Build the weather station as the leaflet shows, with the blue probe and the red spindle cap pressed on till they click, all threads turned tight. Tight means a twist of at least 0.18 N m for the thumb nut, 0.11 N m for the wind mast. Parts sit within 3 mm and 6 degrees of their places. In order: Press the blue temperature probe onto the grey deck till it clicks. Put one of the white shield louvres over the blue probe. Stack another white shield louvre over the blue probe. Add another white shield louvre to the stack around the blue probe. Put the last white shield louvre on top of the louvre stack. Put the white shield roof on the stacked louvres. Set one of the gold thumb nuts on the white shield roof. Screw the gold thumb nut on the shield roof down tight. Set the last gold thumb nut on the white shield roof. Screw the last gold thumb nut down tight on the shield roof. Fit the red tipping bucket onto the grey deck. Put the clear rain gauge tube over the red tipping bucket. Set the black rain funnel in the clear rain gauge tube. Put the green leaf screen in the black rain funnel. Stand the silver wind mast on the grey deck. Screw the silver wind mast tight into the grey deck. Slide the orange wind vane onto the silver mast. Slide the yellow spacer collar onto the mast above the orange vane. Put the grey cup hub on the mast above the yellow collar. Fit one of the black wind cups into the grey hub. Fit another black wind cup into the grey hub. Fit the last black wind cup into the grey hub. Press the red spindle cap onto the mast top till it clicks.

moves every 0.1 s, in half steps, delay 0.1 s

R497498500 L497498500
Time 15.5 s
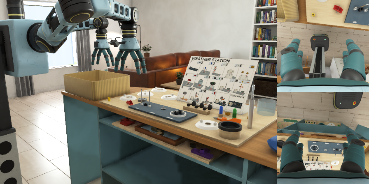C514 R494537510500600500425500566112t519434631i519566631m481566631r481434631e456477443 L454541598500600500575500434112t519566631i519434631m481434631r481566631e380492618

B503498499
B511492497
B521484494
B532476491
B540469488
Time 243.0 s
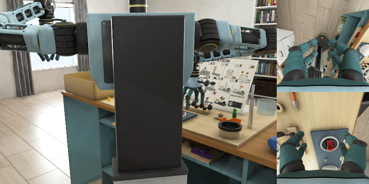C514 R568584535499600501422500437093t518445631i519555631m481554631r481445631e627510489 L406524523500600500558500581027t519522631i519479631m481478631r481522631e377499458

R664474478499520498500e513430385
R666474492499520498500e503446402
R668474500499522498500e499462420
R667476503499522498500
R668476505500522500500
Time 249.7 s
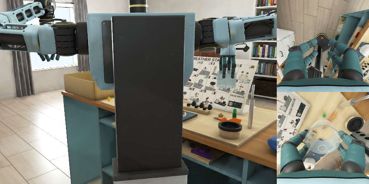C514 R606547532501600501483501402074t519454631i519545632m481544632r481456632e630494460 L407524523500600500558500581027t519522631i519479631m481478631r481522631e377499458

R341526505500430503500
R349544520500430503500
R361568533500430503500
R372584545500430503500
R386594550500434503500
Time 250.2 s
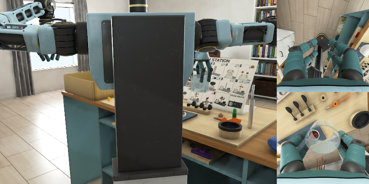C514 R573553534501600500533500406074t519454631i519545632m481544632r481456632e629502482 L406524523500600500558500581027t519522631i519479631m481478631r481522631e377499458

R396594550500442503500
R419586538501454502500
R444570525501466502500
R469546512
hold
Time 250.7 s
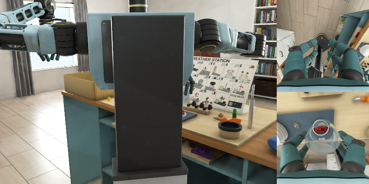C514 R554570542500600499565499424074t519454631i519545632m481544632r481456632e620515503 L406524523500600500558500581027t519522631i519479631m481478631r481522631e377499458

hold
hold
R499502498503500500500
hold
R500500497
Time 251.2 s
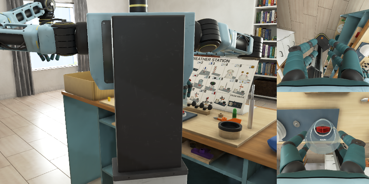C514 R552573543500600500568500427074t519454631i519545632m481544632r481456632e618517504 L406524523500600500558500581027t519522631i519479631m481478631r481522631e377499458

hold
R502500499
R500516497
R498532497
R499542496498500501500
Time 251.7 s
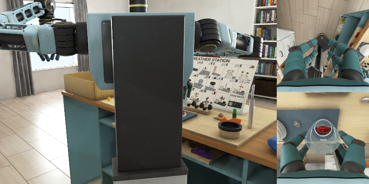C514 R552574543500600501568501427074t519454631i519545632m481544632r481456632e618517504 L406524523500600500558500581027t519522631i519479631m481478631r481522631e377499458

R499540496
R499534496
R499530496
R500526497
R500522497
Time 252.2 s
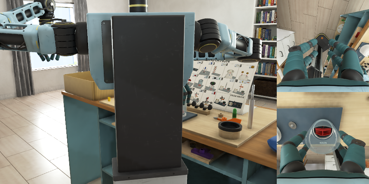C514 R552582543499600500568500427074t519454631i519545632m481544632r481456632e618519504 L406524523500600500558500581027t519522631i519479631m481478631r481522631e377499458

R502516499
hold
hold
R500500497
hold
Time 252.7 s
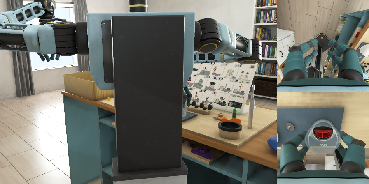C514 R552585543499600500568500427074t519454631i519545632m481544632r481456632e618520504 L406524523500600500558500581027t519522631i519479631m481478631r481522631e377499458

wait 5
Rt500506500i501489500m501490500r501511500
Rt500501500i500501500m500501500r500501500
Rt500498500i500502500m500502500r500498500
R502500499t500496500i500504500m500504500r500496500
Rt500489500i500510500m500510500r500488500
Rt500489500i500512500m500512500r500488500
Rt500493500i500507500m500508500
Rm500503499r500496499
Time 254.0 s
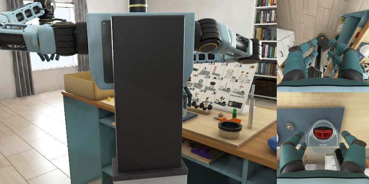C514 R552585543499600500568500427098t519443631i519557632m481556632r481445632e618520504 L406524523500600500558500581027t519522631i519479631m481478631r481522631e377499458

hold
hold
R505482497
R510454497500502500500
R536434502500514500500
R576430507500532500500
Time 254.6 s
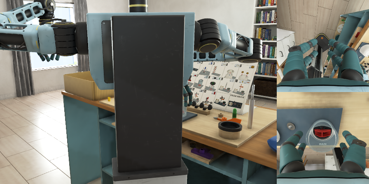C514 R553581543499600500567500426099t519442631i519558632m481557631r481442631e618520503 L406524523500600500558500581027t519522631i519479631m481478631r481522631e377499458

R611450511499546498500
R631478512499552498500
R626504511499548498500
R602520508499540498500
R571522506502528499500
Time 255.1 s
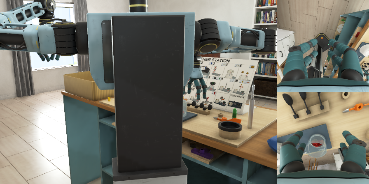C514 R571575545499600500546500411099t519442631i519558632m481557631r481442631e626510492 L407524523500600500558499581027t519522631i519479631m481478631r481522631e377499458

hold
hold
hold
hold
hold
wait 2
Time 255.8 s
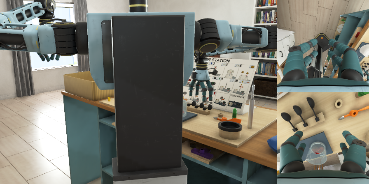C514 R580577546500600500535500406099t519442631i519558632m481557631r481442631e628508487 L406524523500600500558500581027t519522631i519479631m481478631r481522631e377499458

L499500498
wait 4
R500498497 L500498497
hold
hold
L500498497
hold
hold
B500501498
B502504492
B505508482
B508513471
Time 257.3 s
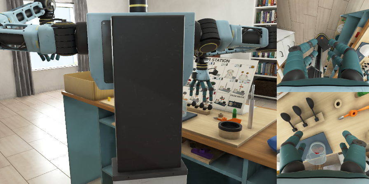C514 R581577545500600500534500406099t519442631i519558632m481557631r481442631e628508486 L407524524500600501559500581027t519522631i519479631m481478631r481522631e376499459

B510518461
R497498500 B513523452
B515526444
B517529436
B519532429
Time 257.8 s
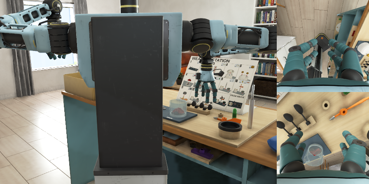C514 R585577538500600500520500402099t519442631i519558632m481557631r481442631e622508473 L409524542500600500570500571027t519522631i519479631m481478631r481522631e370499483

B521535424
B523537420
B524538418
B524538416
B523537416
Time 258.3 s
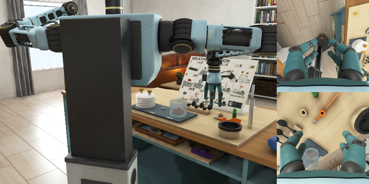C514 R589577523500600500492500400099t519442631i519558632m481557631r481442631e608508450 L421524575500600500587500550027t519522631i519479631m481478631r481522631e368499529

B523537418
B522536421
B521534425
B520532430
B518529436
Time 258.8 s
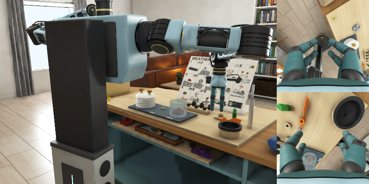C514 R589577506500600500464500407099t519442631i519558632m481557631r481442631e586508431 L444524604500600500597500522027t519522631i519479631m481478631r481522631e379499576

B515526444
B512522452
B510518462
B508513472
B505508482
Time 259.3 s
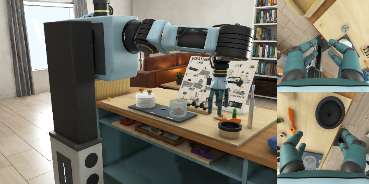C514 R586577496500600500446500416099t519442631i519558632m481557631r481442631e569508422 L463524620500600500600500503027t519522631i519479631m481478631r481522631e394499604

L500498497
hold
hold
hold
hold
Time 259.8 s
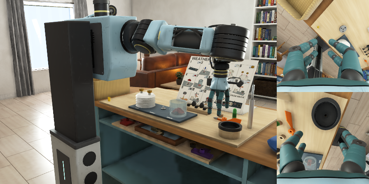C514 R586577493500600500444500417099t519442631i519558632m481557631r481442631e566508421 L466524622500600500600500500027t519522631i519479631m481478631r481522631e397499609

hold
R525502473500498500500
R547506449500494500500
R556518438
R548528446500494500500
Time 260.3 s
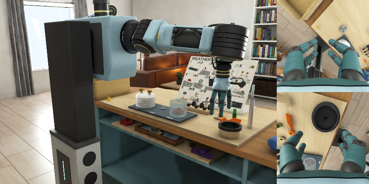C514 R589578491500600500445500417099t519442631i519558632m481557631r481442631e565507419 L466524622500600500600500500027t519522631i519479631m481478631r481522631e397499609

R530526466
R514516482
hold
hold
hold
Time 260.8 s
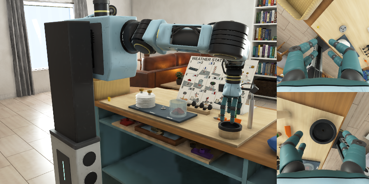C514 R595582484500600500447500415099t519442631i519558632m481557631r481442631e563506418 L467524622500600500600500500027t519522631i519479631m481478631r481522631e397499609

hold
R499522498
R499546498
R499560498
R499558498
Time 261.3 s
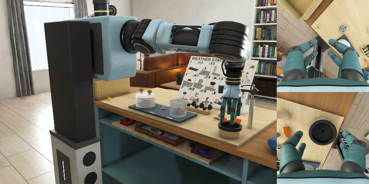C514 R595584484500600500447500415099t519442631i519558632m481557631r481442631e564506418 L466524622500600500600500500027t519522631i519479631m481478631r481522631e397499609

R497540500
hold
R497508500
hold
hold
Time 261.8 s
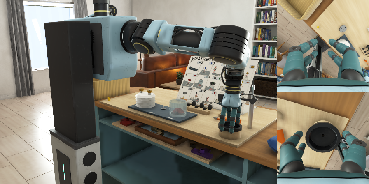C514 R595592484500600500447500415099t519442631i519558632m481557631r481442631e565509420 L466524622500600500600500500027t519522631i519479631m481478631r481522631e397499609

hold
Rt499505500i500496499m500495500r500506500
Rt499511500i500490499
Rm500495500r500506500
Rt500504500i500495500m500495500r500506500
Rm500498500r500502500
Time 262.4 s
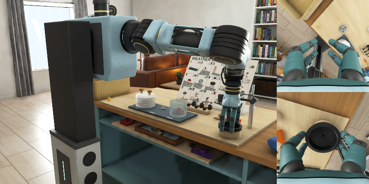C514 R595592484500600500447500415083t518451631i519550631m481553631r481447631e565509420 L466524622500600500600500500027t519522631i519479631m481478631r481522631e397499609

Rt500511500i500482501m500483501r500517501
Rt500521499i500466497m500468498r500532498
Rt500524498i500462495m500465496r500536496
R499492498t500518499i500470497m500473498r500527498
R499464498t500513500i500478499m500482500r500518500
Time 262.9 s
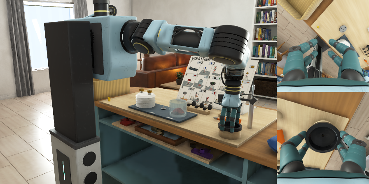C514 R595592484500600500447500415079t519453631i519548631m481547632r481453632e565509420 L466524622500600500600500500027t519522631i519479631m481478631r481522631e397499609

R495428503500496500500t500508500i500484500m500488500r500512500
R482394523500484500500t500505501i500488501m500492501r500508501
R465374547500466500500t499504501i500492501m500495501r500505501
R445372574500450500500t499503500i500493500m500497500r500503500
R432382593500440500500t499506500i500489500m500493500r500508500
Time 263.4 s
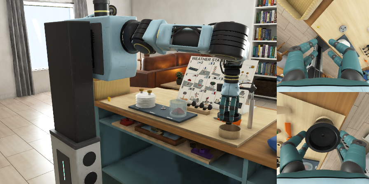C514 R593579487500600500452500412081t519452631i519549631m481548632r481452632e564506418 L466524622500600500600500500027t519522631i519479631m481478631r481522631e397499609

R417410611498436501500t500511500i500482500m500485500r500516500
R409438624498434501500t500514501i500478500m500482500r500519500e558544598
R402464632498436501500t500511500i500482500m500485500r500516500e560548622
R399482637500438500500t500508500i500485500m500489500r500512500
R397496638500440500500t500507501i500487501m500491501r500509501
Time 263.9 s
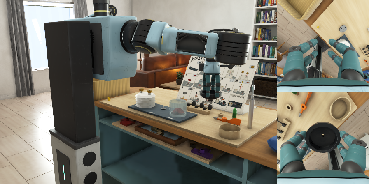C514 R578562508500600500492500400080t519452631i519548631m481547632r481453632e572512432 L466524622500600500600500500027t519522631i519479631m481478631r481522631e397499609

R397508638501440502500t500506501i500489501m500493501r500508501
R401524633503440500500t499505501i500490501m500495501r500506501
R407538624503442500500t499508500i500487500m500491500r500510500
R426548595503452500500t499513500i500480500m500483500r500518500
R448548564503464500500t500517500i500473499m500477499r500524499
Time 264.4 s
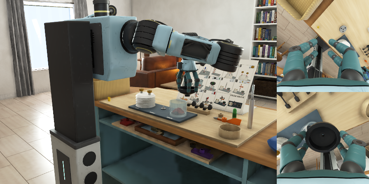C514 R559564535500600499532499405080t519452631i519549631m481548632r481452632e578521462 L466524622500600500600500500027t519522631i519479631m481478631r481522631e397499609

R470536534t500515500i501475499m501479499r501521499
R487520512503490500500t500513500i501478499m501482499r501518499
Rt499511500i501481500m501485500r501516500
R499502498t499510500i501483500m501487500r501514500
Rt499509500i501484500m501488500r501512500
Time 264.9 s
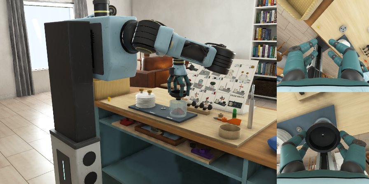C514 R552571543500600500547500412079t519453631i519548631m481547632r481453632e576525471 L466524622500600500600500500027t519522631i519479631m481478631r481522631e397499609

Rt500508500i501485500m501489500r501511500
R500502497i501486500m501490500r501510500
R499520496i501487500m501491500r501510500
R498536494t499507500i501488500m501492500r501509500
R499542496t499507501m501492501r501509501
R499536496t499506501i501489501m501493501r501507501
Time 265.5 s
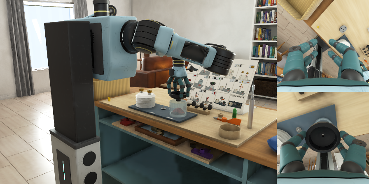C514 R552573543500600500547500412080t519452631i519549631m481548632r481452631e576526471 L466524622501600500600499500027t519522631i519479631m481478631r481522631e397499609

R499530496t500505501i501490501m501494501r501506501
R499524496t500507500i501488500m501492500r501509500
R498516497t500512500i501481500m501485500r501516500
Rt500516500i501475499m501479499r501522499
Rt500514500i501477499m501481499r501519499
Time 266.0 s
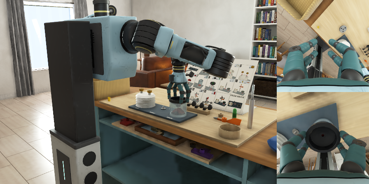C514 R552579543500600500547500412080t519452631i519548631m481547632r481452632e575528470 L466524622500600500600500500027t519522631i519479631m481478631r481522631e397499609

Rt499512501i501480500m501485500r501516500
R500500497t499509500i501483500m501488500r501513500
Rt499508500i501486500m501490500r501510500
Rt499507500i501487500m501491500r501509500
Ri501487500m501491500r501509500
R500500497i501488501m501492501r501508501
R502500496t500506501i501489501m501493501r501508501
Ri501490501m501494501r501507501
Ri501489500m501493500r501508500
Rt500511500i501484500m501488500r501513500
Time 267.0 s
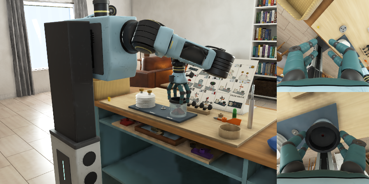C514 R552580543500600500547500412081t519452631i519549631m481548632r481452632e575528470 L466524622501600500600499500027t519522631i519479631m481478631r481522631e397499609

Rt500514500i501478499m501482500r501519500
Ri501478499m501482500r501519500
Rt499512500i501480499m501485500r501516500
Rt499506500i501490500m501492500r501508500
Rt499500500i500501500m500501500r500499500
Rt500498500i500502500m500502500r500498500
Rt500496500i500504500m500504500r500496500
Rt500491500i500508500m500508500r500492500
Rm500508500r500492500
Ri500505500
Rt500499500
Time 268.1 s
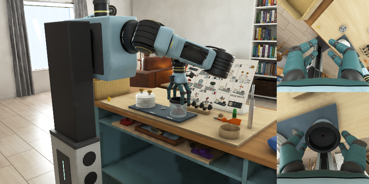C514 R552580543500600500547500412096t519444631i519556631m481555632r481445632e575528470 L466524622500600500600500500027t519522631i519479631m481478631r481522631e397499609

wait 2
R499490498
R499474498
R499462498
R500460497
R500468497
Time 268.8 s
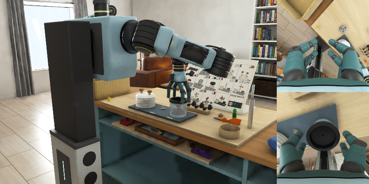C514 R552577543500600500547500412099t519442631i519558631m481557632r481442631e576527470 L466524622500600500600500500027t519522631i519479631m481478631r481522631e397499609

hold
hold
hold
hold
R532490489498516504500t500506500i500494500m500495500r500505500
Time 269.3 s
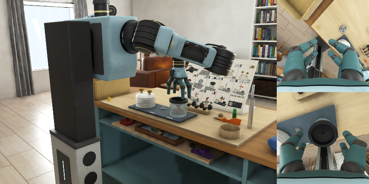C514 R552573543500600500547500412099t519442631i519558631m481557632r481442631e576526470 L466524622500600500600500500027t519522631i519479631m481478631r481522631e397499609

R569482483496536508500t500512500i500488500m500489500r500511500
R612476474497556512500t500512500r500511500
R642478467496570515500t500511500i500489500m500490500r500511500
R661482463497576517500t500512500i500489500m500490500r500511500
R667488462498578518500t500512500i500489500m500490500r500511500
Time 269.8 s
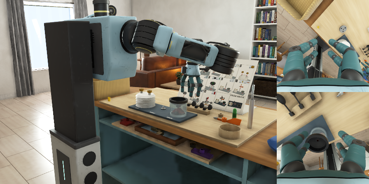C514 R566570540494600499525500403074t519456631i519546631m481547632r481453632e577523465 L466524622501600500600499500027t519522631i519479631m481478631r481522631e397499609

R668496460502576516500t500512500i500489500m500490500r500511500
R666506460503574515500t500512500i500488500m500489500r500511500
R661522461505576514500t500507500i500488500m500489500r500512500
R648536463506576515500t500505500i500493500m500488500r500511500
R612550471505562511500t500503500i500494500m500494500r500506500
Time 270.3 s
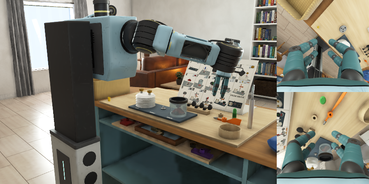C514 R601571533481598506468500405038t519474631i519528631m481530632r481471632e578521461 L466524622501600500600499500027t519522631i519479631m481478631r481522631e397499608

R574554479503542505500t500501499i500499499m500497499r500502499
R536542489t500506499i500492498m500493498r500508498
Rt500501500i500498500m500497500r500502500
hold
Rm500501500
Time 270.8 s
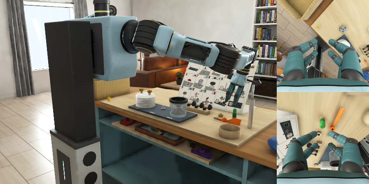C514 R614579530479597513447500415028t519478631i519522631m481522631r481479631e577523463 L466524622500600500600500500027t519522631i519479631m481478631r481522631e397499608

Rr500499500
R499500498500500500500
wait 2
R499522498
R499544498
R499560498
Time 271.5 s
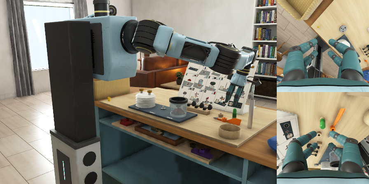C514 R614580530479597513447500415030t519477631i519523631m481523631r481477631e577523463 L466524622500600500600500500027t519522631i519479631m481478631r481522631e397499608

R500558500
R499540498
R499522498
hold
hold
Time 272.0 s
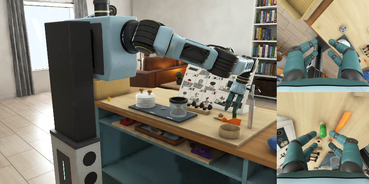C514 R614589531479597513447500415030t519477631i519523631m481523631r481477631e576526465 L466524622500600500600500500027t519522631i519479631m481478631r481522631e397499608

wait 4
R497498500
hold
hold
Rt500505500i500495500m500491500r500505500
hold
Rt500505500i500495500m500496500r500505500
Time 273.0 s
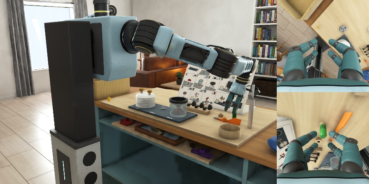C514 R614589531479597513447500415028t519478631i519523631m481522631r481478631e576526465 L466524622500600500600500500027t519522631i519479631m481478631r481522631e397499608

Rt500505500i500495500m500496500r500505500
Rt500501500i500499500m500499500r500501500
Rt500507497i500488496m500488496r500512496
Rt500515494i500477490m500477490r500522490
Rt500517492i500474487m500475487r500525487
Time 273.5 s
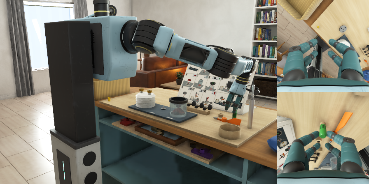C514 R614589531479597513447500415013t519485630i519515631m481510629r481489629e576526465 L466524622500600500600500500027t519522631i519479631m481478631r481522631e397499608

R496482498t500516493m500483491r500517491
R496454498t500514494i500478489m500487493r500514493
R477424502500490500500t500513495i500479490m500488494r500512494
R447406508500474500500t500512496i500480491m500489495r500511495
R413402513500456500500t500511496i500481492m500490495r500510495
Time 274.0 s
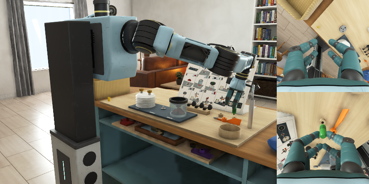C514 R612583531479597512449500414012t519486630i519514630m481505627r481494628e577525464 L466524622500600500600500500027t519522631i519479631m481478631r481522631e397499608

R387408517500442500500i500482493m500491496r500509496
R369422520500436503500t500510496i500484493m500493496r500508496
R359442523500434503500t500509497i500485494m500494497r500507497
R350462524500434503500t500508497i500486494m500495497r500506497
R345478525500434503500i500487495m500495498r500505498
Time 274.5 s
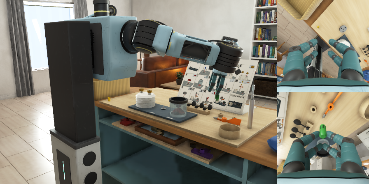C514 R593568534477597505480500402012t519486630i519515631m481505628r481493628e578521460 L466524622500600500600500500027t519522631i519479631m481478631r481522631e397499609

R344490526500436503500t500507497m500496498
R341496525500440503500i500488495r500504498
R345502525500440503500
R356510522500438503500
R387522517500444503500t500508498i500487495m500494498r500506498
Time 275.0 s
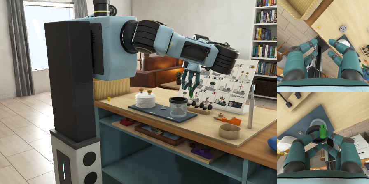C514 R560565540477597494525500403013t519486630i519515631m481505628r481493628e577523466 L466524622500600500600500500027t519522631i519479631m481478631r481522631e397499609

R428536510500458503500t500509497i500486494m500494497r500507497
R465538503
R487528499t500508497i500487495m500495498r500505498
Rt500507497i500488495m500496498r500504498
Rt500507498i500489496m500497499
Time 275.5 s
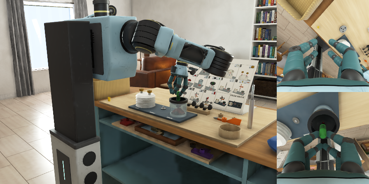C514 R548571541478597488546500411012t519486630i519515631m481505628r481493628e575527473 L466524622500600500600500500027t519522631i519479631m481478631r481522631e397499609

Rt500506498r500503499
hold
R500500497i500490496m500497499
Rm500498499r500502499
Rt500506498i500491497
R502500496
Rm500499499r500502499
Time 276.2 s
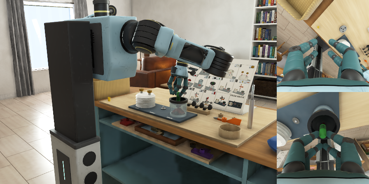C514 R549572541478597488546500411013t519486631i519515631m481506628r481492629e575527473 L466524622500600500600500500027t519522631i519479631m481478631r481522631e397499609

Rt500505498
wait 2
R499502496t500507498i500489496m500496499r500503499
R499506496500500497500i500488495m500495498r500504498
R498510494t500508497r500505498
R499514496r500504498
